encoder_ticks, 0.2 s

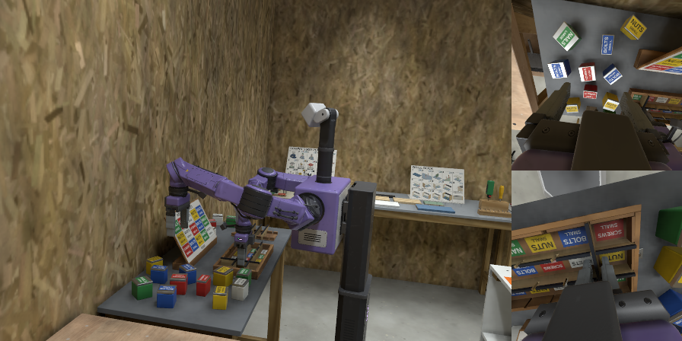R joints 98 -10 77 91 -55 -91 -61, 327 158 40, 0 0 -100, -12 99 0, 20. L joints 142 69 49 96 -32 -120 66, 480 412 220, 0 0 -100, 6 -100 0, 94. Torso joints 738. Base. Camera -260 1718 682, 33 -93 -16, -94 -34 5
3164,1934,2926,3082,1418,1016,1351,20,3665,2832,2604,3141,1688,687,2799,94,738,0,0,2048

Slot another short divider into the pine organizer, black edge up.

3221,1970,2958,3120,1481,987,1381,20,3665,2832,2604,3142,1688,687,2800,94,738,0,0,2048
